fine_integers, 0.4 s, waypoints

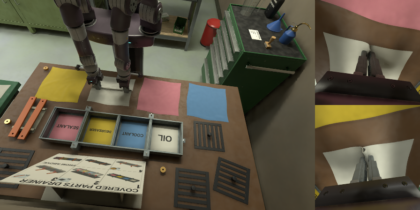R 334 -90 13, 1 0 -100, -100 0 -1, 11. L 332 84 13, 0 0 -100, 100 1 0, 10. Base. Camera 916 264 812, -53 2 -85, -9 99 8
33382,-9005,1341,-22183,22144,-54,1059,33240,8406,1338,-22113,-22303,-55,1048,0,0,0

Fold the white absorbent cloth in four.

33376,-9107,1071,-22182,22148,-49,746,33221,8507,1072,-22135,-22274,-29,747,17,9,-6
